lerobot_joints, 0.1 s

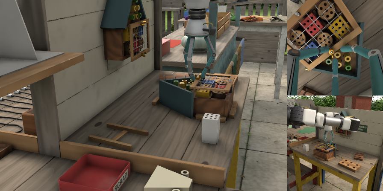R joints 67 68 -67 109 -98 94 -135, 443 -299 977, 0 1 -100, 100 -10 0, 32, tips 0 -22 200, 19 11 199, -19 11 200. Torso joints 420. Base. Camera 738 821 1310, -9 -94 -34, -99 10 -2
{"j1.pos": 67.5, "j2.pos": 67.6, "j3.pos": -67.5, "j4.pos": 108.8, "j5.pos": -97.7, "j6.pos": 93.6, "j7.pos": -135.0, "grip.pos": 18, "thumb_x.pos": 0.0, "thumb_y.pos": -22.5, "thumb_z.pos": 199.9, "index_x.pos": 19.5, "index_y.pos": 10.8, "index_z.pos": 199.0, "middle_x.pos": -18.8, "middle_y.pos": 11.2, "middle_z.pos": 199.6, "t1.pos": 419.6, "forward.pos": 0.0, "left.pos": 0.0, "turn_left.pos": 0.0}

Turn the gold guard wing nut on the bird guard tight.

{"j1.pos": 66.0, "j2.pos": 68.1, "j3.pos": -65.8, "j4.pos": 108.6, "j5.pos": -98.0, "j6.pos": 93.7, "j7.pos": -98.0, "grip.pos": 18, "thumb_x.pos": 0.0, "thumb_y.pos": -22.1, "thumb_z.pos": 199.8, "index_x.pos": 19.5, "index_y.pos": 10.9, "index_z.pos": 199.0, "middle_x.pos": -18.5, "middle_y.pos": 11.0, "middle_z.pos": 199.7, "t1.pos": 419.6, "forward.pos": 0.0, "left.pos": 0.1, "turn_left.pos": 0.0}
